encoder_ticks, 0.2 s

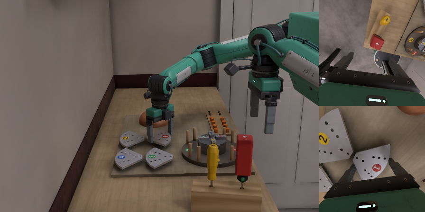R joints 73 19 -85 76 -105 85 -75, 664 -65 39, 1 0 -100, -75 -66 0, 101. L joints 49 74 -26 123 94 -115 44, 430 418 277, 0 0 -100, 0 -100 0, 110. Torso joints 693. Base. Camera 743 1322 635, -5 -95 -32, -100 6 -2
2882,2268,1080,2911,848,3016,1197,101,2601,2894,1747,3448,3116,740,2545,110,693,0,0,2048

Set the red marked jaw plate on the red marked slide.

2890,2271,1083,2917,854,3024,1198,92,2601,2894,1747,3448,3116,741,2545,110,693,0,0,2048
